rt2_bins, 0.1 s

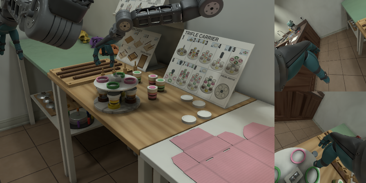R 484 -215 169, -1 0 -100, 100 -1 -1, 60, tips 15 9 125, 24 84 126, 6 84 125, -10 40 66. L 632 148 282, 0 0 -100, -100 0 0, 96, tips 15 12 123, 21 -106 124, 4 -106 125, -13 -107 122. Base. Camera -246 750 551, 46 -79 -40, -87 -50 -1

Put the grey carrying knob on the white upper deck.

0 139 124 121 127 128 141 94 128 128 128 128 128 128 128 128 128 128 128 128 128 128 128 128 128 128 0 128 128 128 128 128 128 128 128 128 128 128 128 128 128 128
